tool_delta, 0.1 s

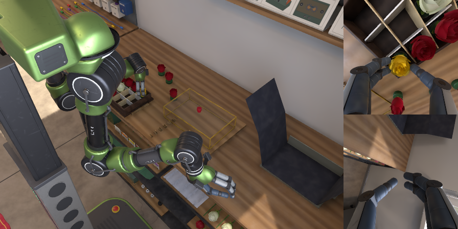R 155 917 547, 76 62 -20, 60 -79 -16, 13, tips 0 -15 146, 12 14 146, -12 14 147. L -187 1086 1263, 0 100 0, 4 0 100, 40, tips 0 29 146, 12 -29 147, -12 -27 146. Base. Camera 1164, -2 71 70, 100 3 0

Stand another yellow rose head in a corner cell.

R500500500500500500499t500500500i500500500m500500500 L500500500500500500508t500504500i500496500m500495500 B500500500
